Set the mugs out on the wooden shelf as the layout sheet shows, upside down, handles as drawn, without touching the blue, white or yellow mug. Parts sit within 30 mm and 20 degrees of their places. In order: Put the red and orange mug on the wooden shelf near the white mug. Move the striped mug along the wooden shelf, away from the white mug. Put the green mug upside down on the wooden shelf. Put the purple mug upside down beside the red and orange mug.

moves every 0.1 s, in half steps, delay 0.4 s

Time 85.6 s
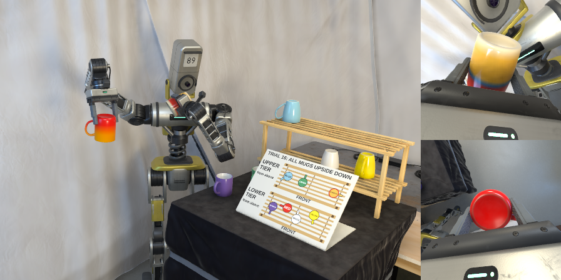C517 R396602638515596475424495436076e373582711 L461599728458505590548586518079e520652712

B500500438
B500500445
B500500452
R503498500 B500500460
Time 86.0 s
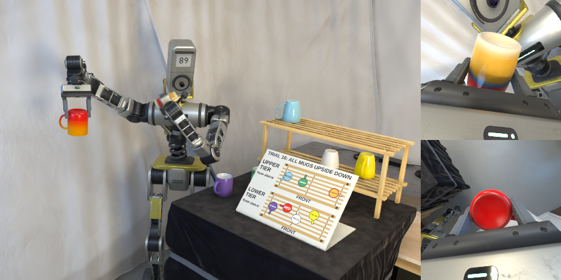C517 R365602657509596473411495455076e358582734 L449599729479505598551586507079e502652700

B500500468
R502498499 B500500476
R502498499 B500500485
R503498497 L502500499 B500500494
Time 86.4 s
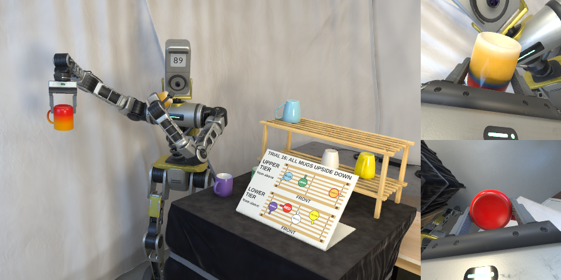C517 R346602674504596471405495469076e351582752 L440599732495505600551586499079e488652695

hold
hold
hold
R500498503500498500500
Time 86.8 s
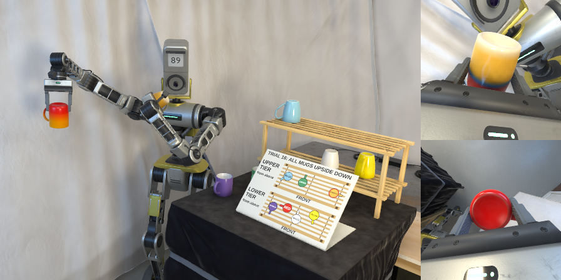C517 R340602681502596471403495475076e349582760 L437599734501505600551586495079e481652693

hold
R501498502500500500500
hold
R500496500
